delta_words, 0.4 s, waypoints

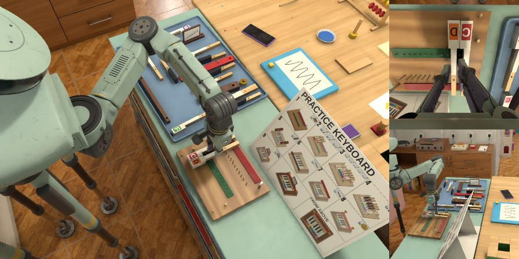R 68 942 481, 0 100 0, -46 0 89, 18. Base. Camera 1012, 0 86 51, 100 0 0

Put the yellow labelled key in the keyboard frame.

R right 1 up 16 away 156 ccw 1 open 7 B500500500
